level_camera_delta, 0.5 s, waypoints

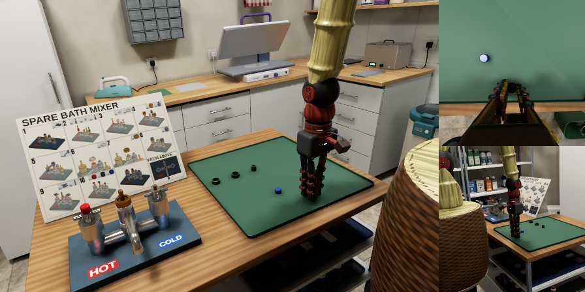R 223 454 644, 0 100 0, 89 0 46, 20. Base. Camera 486, -3 42 91, 100 7 0

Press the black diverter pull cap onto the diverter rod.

R344425456500500500489 B500500500
